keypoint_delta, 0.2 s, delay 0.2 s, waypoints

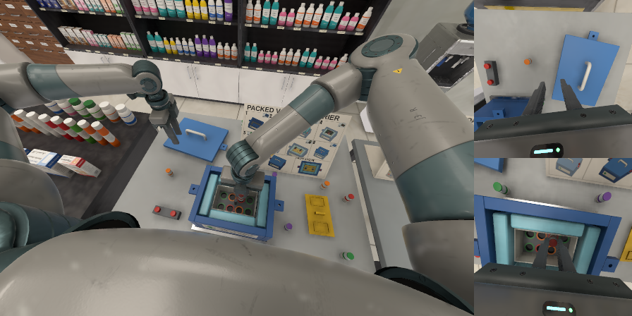R 18 587 206, 0 100 1, 98 0 -19, 20. L -252 516 428, 0 100 0, 2 0 100, 40. Base. Camera 694, 0 85 53, 100 0 0

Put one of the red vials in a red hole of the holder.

R500512501509501496489501500 L501500500499500500498500500 B500500500
